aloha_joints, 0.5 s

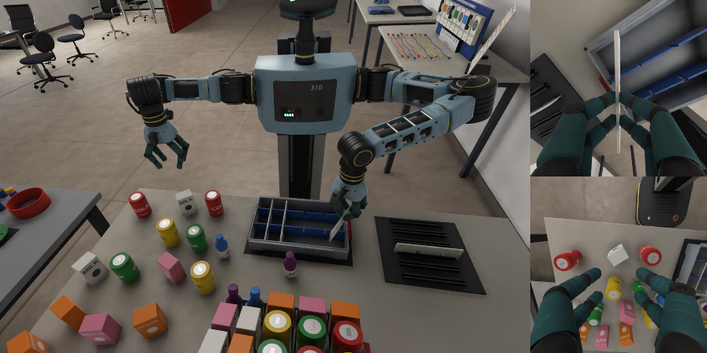R joints 110 96 -87 124 101 -110 -61, 331 -399 230, 0 0 -100, 0 100 0, 45, tips 19 -30 131, 19 31 131, -19 31 131, -19 -31 131. L joints 105 38 -108 113 -82 80 -53, 410 118 111, -3 4 -100, -58 -82 -2, 0, tips 18 6 130, 19 -8 131, -19 -7 131, -19 6 130. Torso joints 673. Base. Camera 937 -33 703, -75 -11 -66, -9 99 -6
[1.838, 0.671, -1.891, 1.977, -1.425, 1.395, -0.928, 0.00, 0.018, 0.006, 0.130, 0.019, -0.008, 0.131, -0.019, -0.007, 0.131, -0.019, 0.006, 0.130, 1.920, 1.681, -1.521, 2.157, 1.764, -1.922, -1.062, 0.40, 0.019, -0.030, 0.131, 0.019, 0.031, 0.131, -0.019, 0.031, 0.131, -0.019, -0.031, 0.131, 0.673, 0.000, 0.000, 0.000]

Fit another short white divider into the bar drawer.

[1.793, 0.280, -1.838, 1.779, -1.371, 1.375, -0.231, 0.00, 0.018, -0.015, 0.118, 0.019, 0.024, 0.109, -0.019, 0.025, 0.108, -0.019, -0.023, 0.110, 1.921, 1.681, -1.520, 2.159, 1.766, -1.922, -1.059, 0.40, 0.019, -0.030, 0.131, 0.019, 0.031, 0.131, -0.019, 0.031, 0.131, -0.019, -0.031, 0.131, 0.673, 0.000, 0.000, 0.000]
